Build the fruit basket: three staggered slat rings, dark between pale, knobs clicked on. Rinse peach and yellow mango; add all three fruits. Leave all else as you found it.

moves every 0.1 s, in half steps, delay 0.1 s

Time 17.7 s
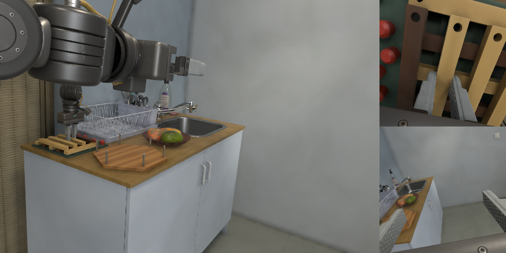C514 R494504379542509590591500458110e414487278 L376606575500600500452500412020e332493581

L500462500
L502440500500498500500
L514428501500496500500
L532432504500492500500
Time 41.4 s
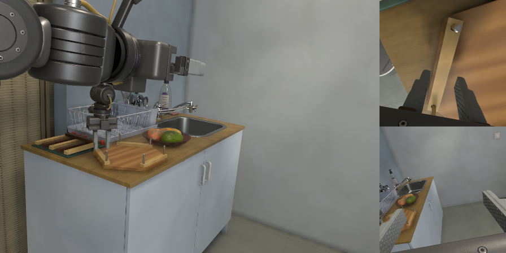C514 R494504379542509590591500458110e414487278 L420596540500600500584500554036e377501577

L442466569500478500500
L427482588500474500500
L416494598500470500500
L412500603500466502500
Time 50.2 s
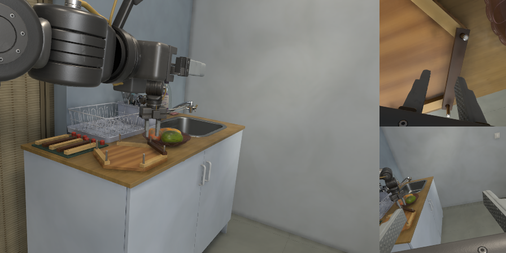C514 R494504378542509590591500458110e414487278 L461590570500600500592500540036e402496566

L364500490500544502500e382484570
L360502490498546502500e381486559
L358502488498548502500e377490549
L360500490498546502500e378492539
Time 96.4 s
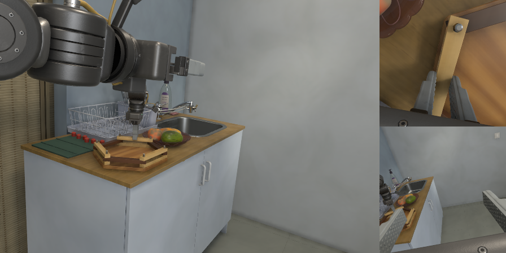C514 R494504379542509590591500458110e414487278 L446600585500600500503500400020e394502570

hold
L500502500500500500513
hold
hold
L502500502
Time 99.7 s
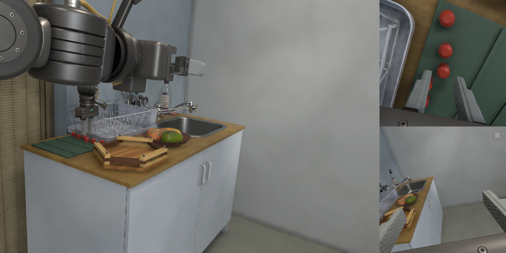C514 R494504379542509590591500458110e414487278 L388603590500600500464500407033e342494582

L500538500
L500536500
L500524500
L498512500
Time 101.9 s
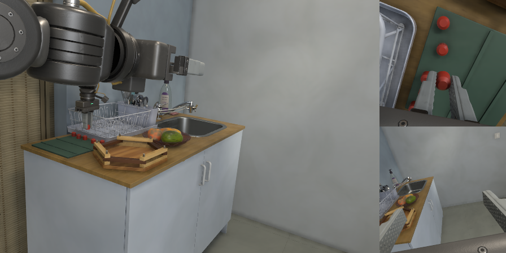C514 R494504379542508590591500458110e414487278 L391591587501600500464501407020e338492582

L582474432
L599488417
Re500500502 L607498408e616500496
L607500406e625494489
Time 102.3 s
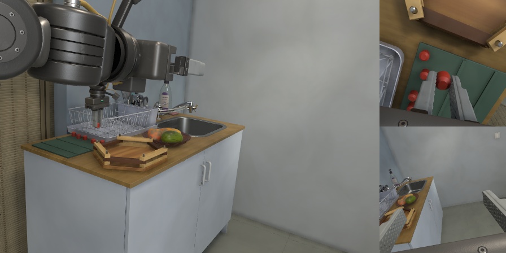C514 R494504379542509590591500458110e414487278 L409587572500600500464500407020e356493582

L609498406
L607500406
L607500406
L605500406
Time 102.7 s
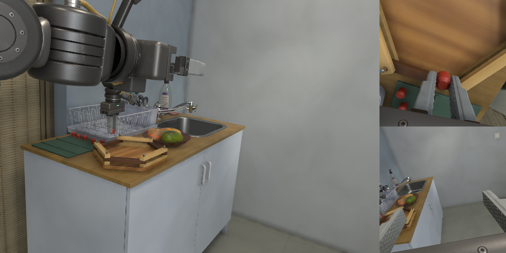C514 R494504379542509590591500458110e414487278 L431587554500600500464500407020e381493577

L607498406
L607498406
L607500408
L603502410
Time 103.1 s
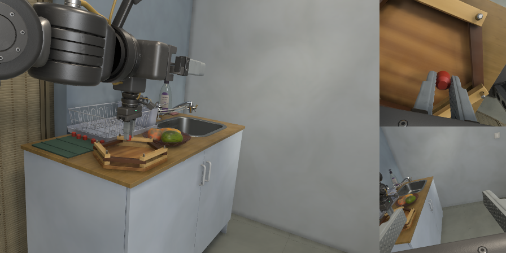C514 R494504379542509590591500458110e414487278 L453587536500600500464500407020e405495564

L584510425
L555520451
L527526477e526510471
L508524494
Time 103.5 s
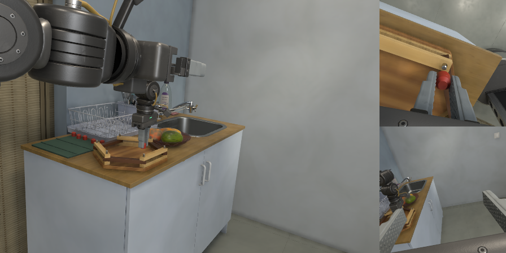C514 R494504378542509590591500458110e414487278 L465591524499600500464500407020e418497552

L502516500
hold
hold
hold
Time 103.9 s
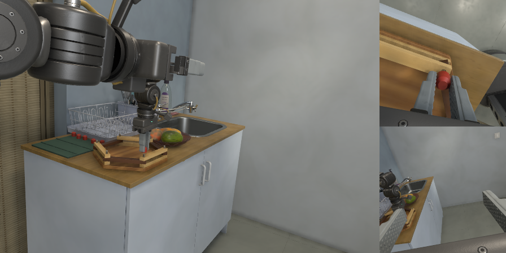C514 R494504379542509590591500458110e414487278 L466593524500600500464500407020e418498552

L500504500
L498510500
L498514500
L498512500
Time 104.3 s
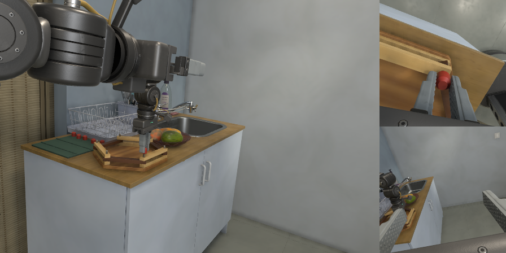C514 R494504379542509590591500458110e414487278 L466594524500600500464500407020e418498551

L500512500
L500512500
L500512500
L500510500
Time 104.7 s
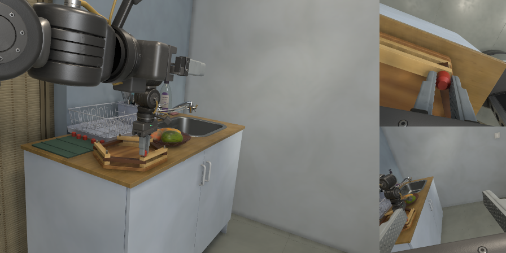C514 R494504379542509590591500458110e414487278 L466597524500600500464500407020e418500551

L500510500
L500514500
L500516500
L500518500
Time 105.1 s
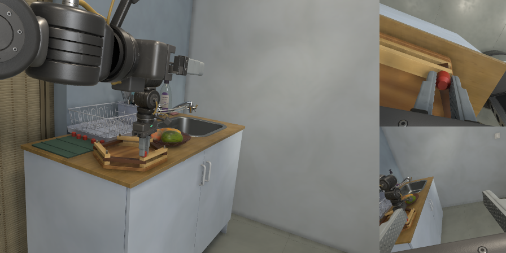C514 R494504378542508590591500458110e414487278 L466597524500600501464501407020e419501551

hold
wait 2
L500512500
L500506500
L500500500
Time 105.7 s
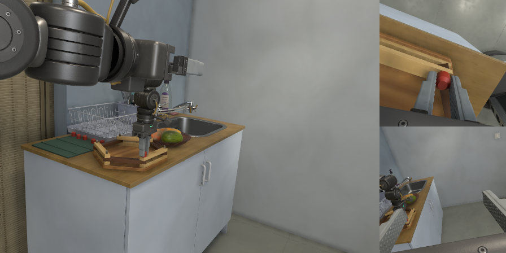C514 R494504378542508590591500458110e414487278 L466597524500600501464501407020e419501551

L500496500
hold
hold
L500496500500500500533
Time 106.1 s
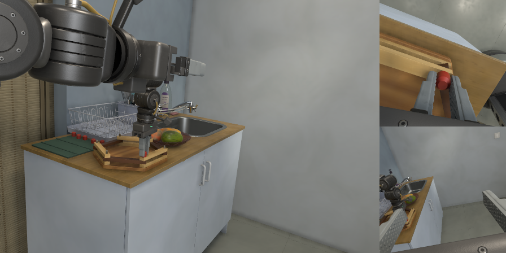C514 R494504379542509590591500458110e414487278 L466597524500600500464500407020e419501551

hold
hold
hold
hold
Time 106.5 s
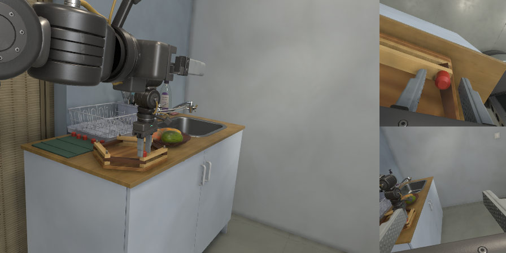C514 R494504378542509590591500458110e414487278 L466597524500600500464500407053e419500551

hold
L500498500
L498488500
L498476502
L487462509
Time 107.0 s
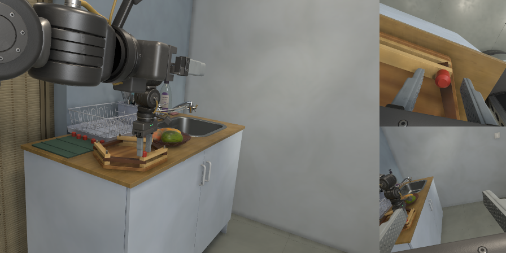C514 R494504379542509590591500458110e414487278 L465595524500600500464500407053e418500551

L473456523
L445466549
L420484574
L403498587
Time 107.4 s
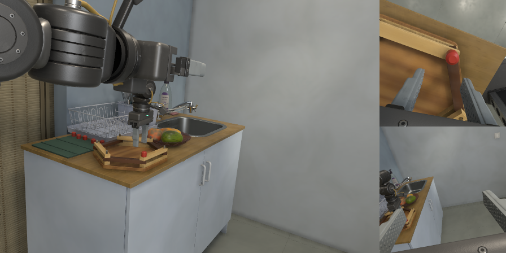C514 R494504378542508590591500458110e414487278 L456588533500600500464500407053e408495561

L401500591
L401500589
L401500587
L401500587e389492548
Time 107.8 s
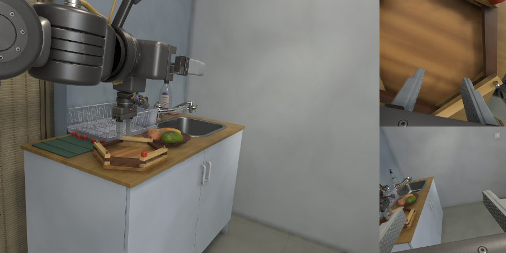C514 R494504379542509590591500458110e414487278 L439588548500600500464500407053e392494572

L403500587e388490540
L401500589e386490534
L403502587
L403502585
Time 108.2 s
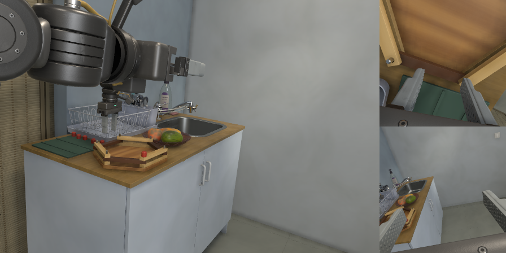C514 R494504379542509590591500458110e414488278 L417588568500600500464500407053e364493581

L407504583
L418516572
L433528560
L454544543
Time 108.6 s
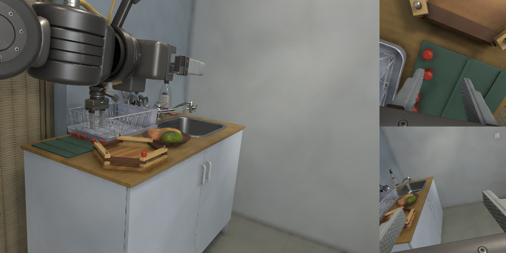C514 R494504379542509590591500458110e414487278 L400591582500600500464500407053e347494582

L470550530
L485546515
L494534506
L498518498
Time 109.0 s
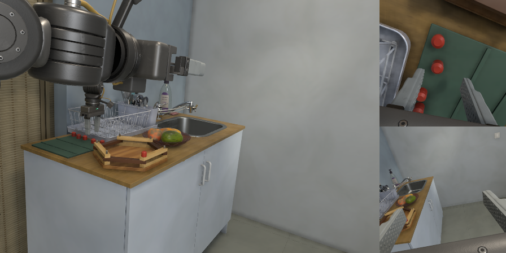C514 R494504379542509590591500458110e414487278 L396600586500600500464500407053e347495582

hold
hold
hold
hold
L502508502
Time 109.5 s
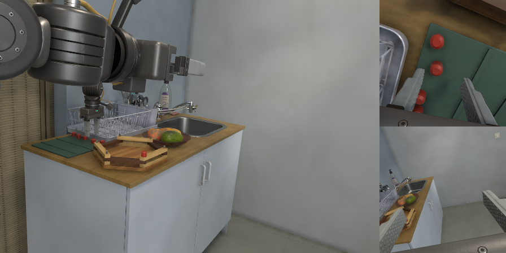C514 R494504379542509590591500458110e414487278 L396601586500600500464500407053e347495582

L500518500
L500530500
L500538500
L500536500
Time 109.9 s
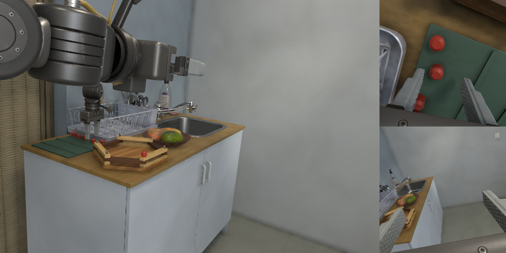C514 R494504379542509590591500458110e414487278 L396605586500600500464500407053e349496582

L500526500
L500512500
L500504500
hold
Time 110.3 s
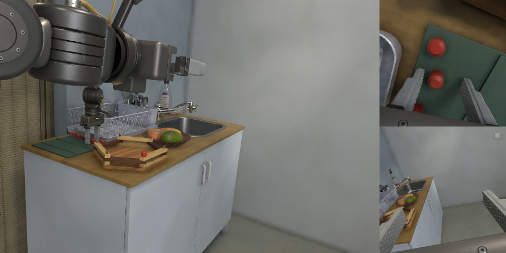C514 R494504379542509590591500458110e414487278 L396610586500600500464500407053e352497582

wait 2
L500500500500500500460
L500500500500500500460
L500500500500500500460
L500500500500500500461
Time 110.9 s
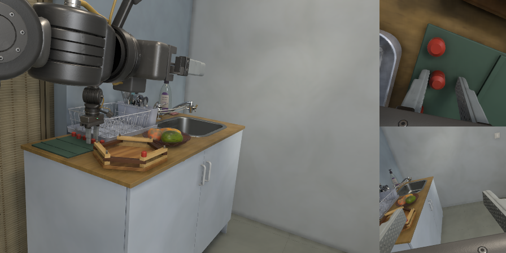C514 R494504379542509590591500458110e414487278 L396610586500600500464500407031e352497582

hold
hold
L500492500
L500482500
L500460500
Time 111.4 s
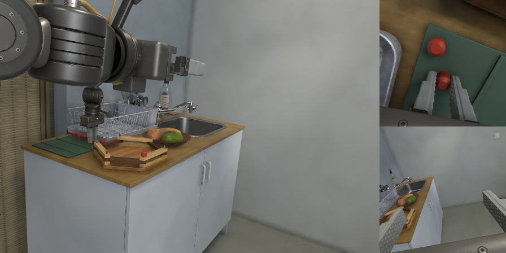C514 R494504379542509590591500458110e414487278 L396609586500600500464500407020e351497582

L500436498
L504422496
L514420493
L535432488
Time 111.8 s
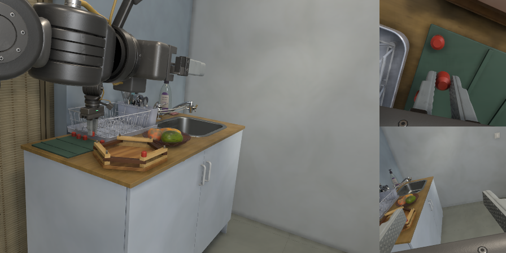C514 R494504379542509590591500458110e414487278 L397596586500600500464500407021e345494582

L559448481
L586468471e576492500
L608484462e607492494
L621496457e619494485
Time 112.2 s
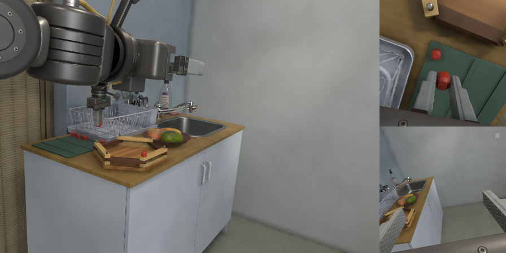C514 R494504379542509590591500458110e414487278 L409587582500600500464500407020e358492582

L627500453e627502477
L627500453e622502467
L627498455e620502459
L625498455e621504451
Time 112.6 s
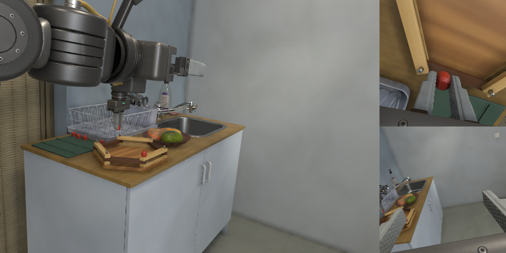C514 R494504379542509590591500458110e414487278 L434587573499600500464500407020e383493576

L627500455e621508441
L627500453e618506428
L625500453
L623498455500500498500
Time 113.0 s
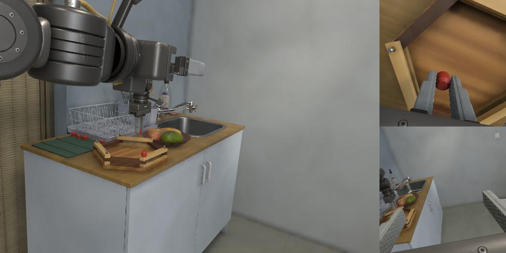C514 R494504379542509590591500458110e414487278 L459587564499600500464500407020e407494562

L614504458
L594510467
L561522479
L529528492
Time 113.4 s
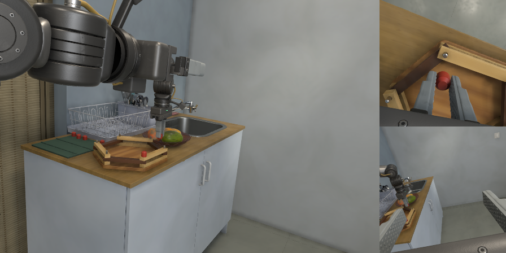C514 R494504379542509590591500458110e414487278 L479588556500600499464499407020e423497547

L508524498
L500514502
hold
hold
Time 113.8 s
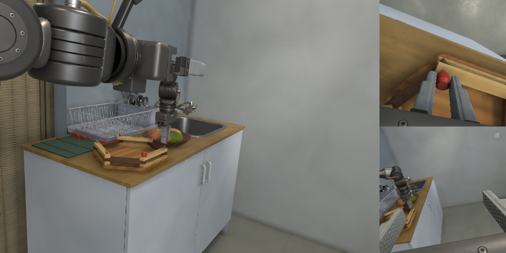C514 R494504379542509590591500458110e414487278 L483592555500600500464500407020e427501540

hold
hold
hold
L498506502
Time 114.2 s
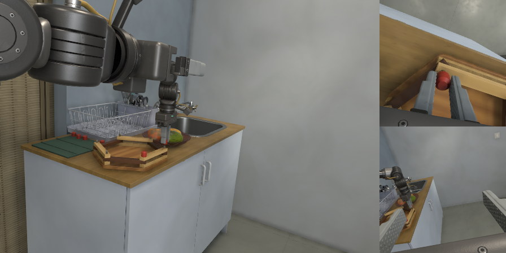C514 R494504378542509590591500458110e414487278 L483592555500600500464500407020e427501540

L498510502
L500514500
L502512500
L500512500
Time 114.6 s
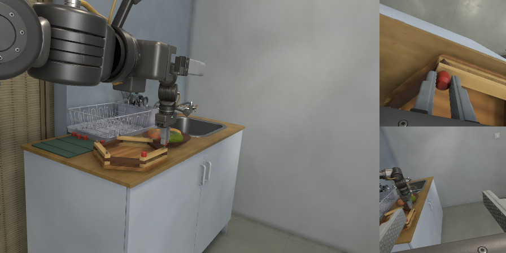C514 R494504379542509590591500458110e414487278 L483594556500600500464500407020e427502539

L498512500
L498516500
L500518502
L500514500
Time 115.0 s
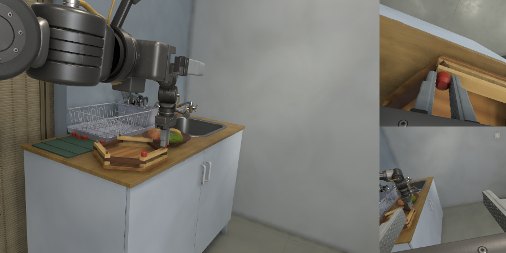C514 R494504379542509590591500458110e414487278 L483597555500600500464500407020e428505538

L500512500
L500514500
L500516500
hold
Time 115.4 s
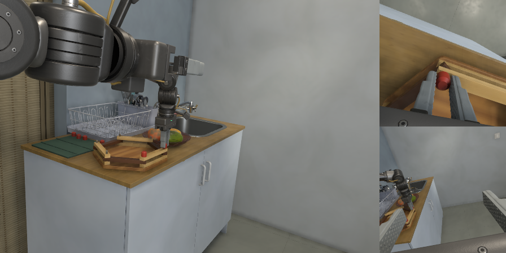C514 R494504378542508590591500458110e414487278 L483597556501600500465500406020e428505537

hold
L502502502500500500500
hold
hold
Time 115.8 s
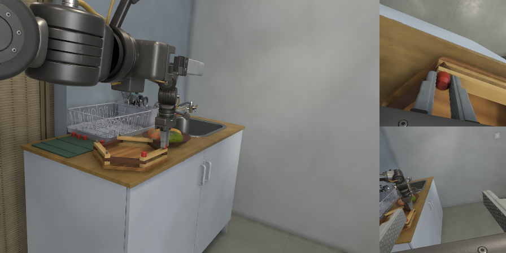C514 R494504378542508590591500458110e414487278 L483597555501600500465500406020e428505537

hold
L500500500
hold
hold
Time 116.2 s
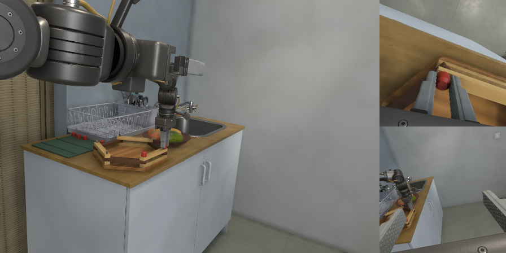C514 R494504378542509590591500458110e414487278 L483597555501600500465500406020e428505538

hold
hold
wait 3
L500500500500500500510
hold
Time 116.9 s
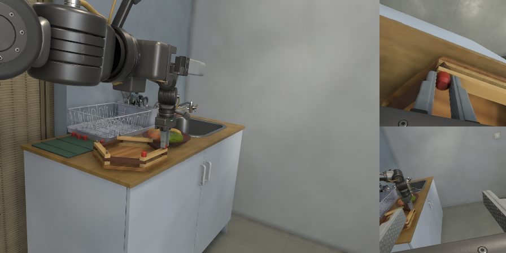C514 R494504379542509590591500458110e414487278 L483597555501600500465500406020e428505538

hold
hold
hold
L498494500
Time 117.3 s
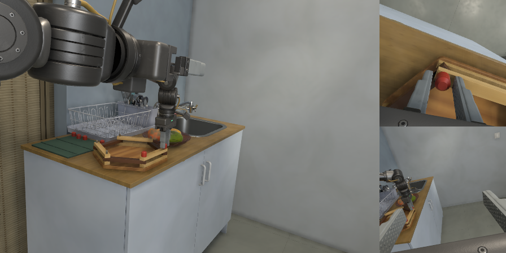C514 R494504379542509590591500458110e414487278 L483597555501600500465500406030e428505538

L498486500
L498476496
L497470490
L491478479500500502500
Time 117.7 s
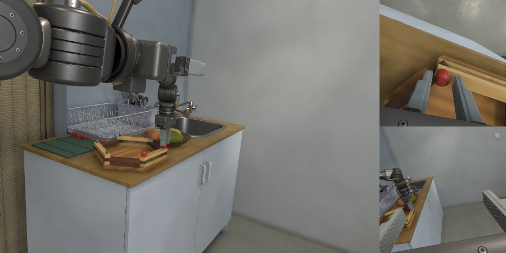C514 R494504379542509590591500458110e414487278 L483594555501600500465500406030e427503540

L489494473
L491512477
L495520490
L498520500
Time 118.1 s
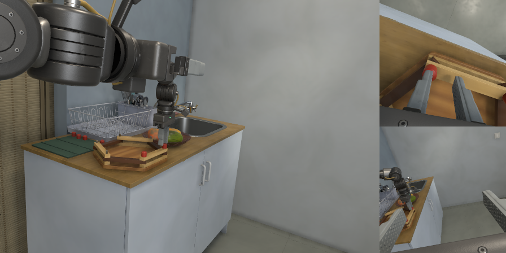C514 R494504379542509590591500458110e414487278 L481593551500600500465500406030e425500543

L500520500
L500514500
L500506502
L503496510
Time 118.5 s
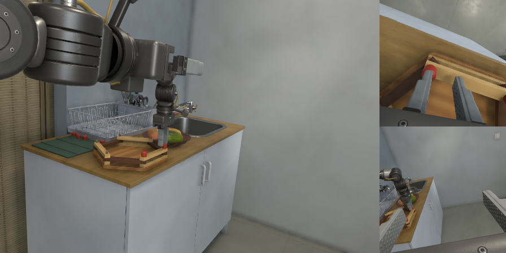C514 R494504378542508590591500458110e414487278 L481593551501600501465501406030e425501542

L505490518
L509496523498500500500
L507508520
L505522514
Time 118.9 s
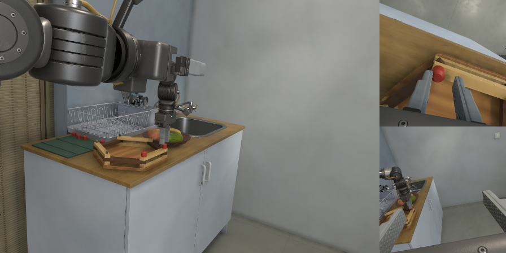C514 R494504379542509590591500458110e414487278 L482593555500600500465500406030e427502540

L502526508
L500520502
L500508500
hold
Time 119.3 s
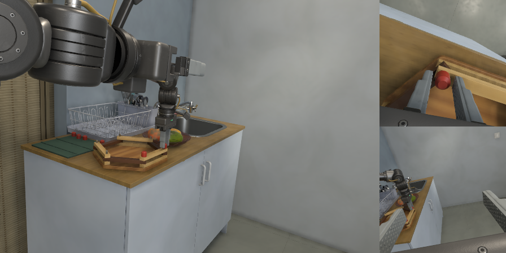C514 R494504379542509590591500458110e414487278 L483597556500600500465500406030e428505537

hold
hold
L500500500500500500470
hold
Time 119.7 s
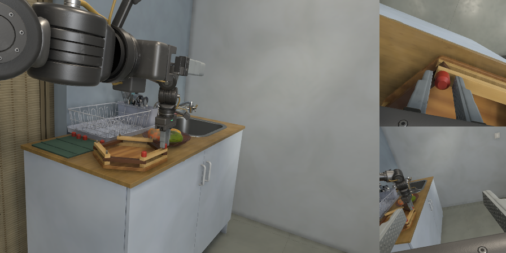C514 R494504378542509590591500458110e414487278 L483597555500600500465500406030e428505537

hold
hold
hold
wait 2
L500498500
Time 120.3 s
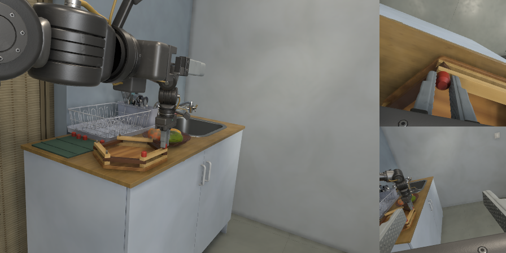C514 R494504379542509590591500458110e414487278 L483597555500600500465500406020e428505537

L500496500
hold
hold
hold
L500496500500500500533
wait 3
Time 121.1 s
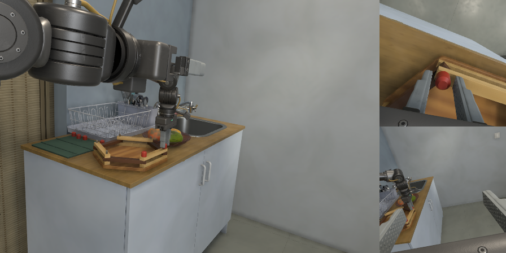C514 R494504379542509590591500458110e414487278 L483596555500600500465500406046e428505537

hold
hold
L498496500
L498484500
L496466502
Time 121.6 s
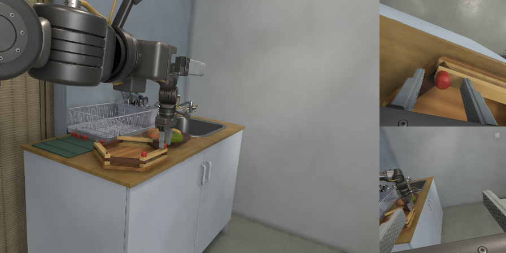C514 R494504379542509590591500458110e414487278 L483596555500600500465500406053e428504537

L488446505
L467444514
L434456526500502500500
L404476539500504500500
